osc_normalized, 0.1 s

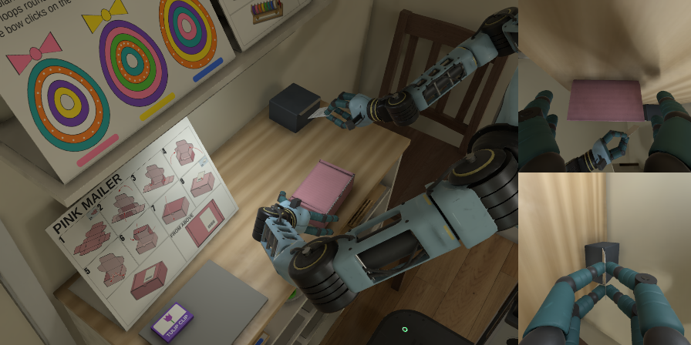R 546 -193 137, 86 -4 -50, 50 -2 86, 0, tips 18 -5 131, 19 7 131, -19 7 131, -19 -5 130. L 444 91 46, 5 -78 -62, 100 7 -1, 112, tips 19 76 126, 19 -75 126, -19 -75 126, -19 75 126. Base. Camera 46 809 1066, 41 -54 -73, -80 -60 -1

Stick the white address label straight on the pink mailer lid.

[-0.089, 0.080, -0.001, -0.001, -0.001, 0.025, 1.00, 0.000, 0.000, 0.000, 0.000, 0.000, 0.000, 0.000, 0.000, 0.000, 0.000, 0.000, 0.000, 0.006, -0.053, -0.012, -0.032, 0.000, -0.002, -1.00, -0.006, -0.049, 0.025, 0.000, 0.043, 0.024, 0.000, 0.036, 0.018, 0.000, -0.038, 0.027, 0.000, 0.000, 0.000]
